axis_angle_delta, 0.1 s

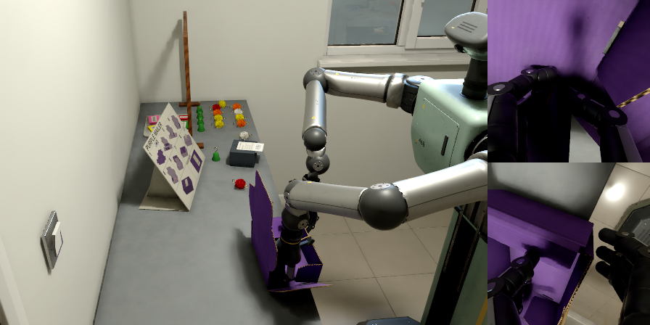R 479 -124 61, 28 15 -95, -86 -39 -32, 69, tips 0 -45 145, 23 43 146, 0 41 147, -23 41 146. L 561 73 20, 11 -3 -99, -36 93 -6, 0, tips 0 -1 141, 23 -23 145, 0 -16 146, -23 -20 146. Base. Camera 804 1051 981, -11 -86 -49, -99 12 1

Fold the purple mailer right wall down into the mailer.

right position: -0.2 -0.6 -0.1; rotation: -0.18 0.20 0.96 5.2; gripper: 7.1; thumb: 0.0 -0.3 0.0; index: 0.0 -0.1 0.0; middle: 0.0 0.1 0.0; ring: 0.0 0.1 0.0
left position: -0.4 0.4 -1.5; rotation: 0.90 0.30 -0.31 1.9; thumb: 0.0 -0.9 -0.4; index: 0.0 0.3 0.2; middle: 0.0 1.7 -0.6; ring: 0.0 0.0 0.0
base: 0.0 0.0 0.0
